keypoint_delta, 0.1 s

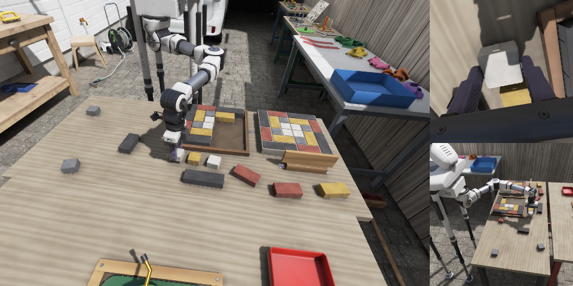R -114 555 549, -2 100 0, 20 0 98, 49. Base. Camera 1405, 4 68 74, 100 -6 0

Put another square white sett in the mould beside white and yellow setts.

R511465515503500510499500491 B500500500
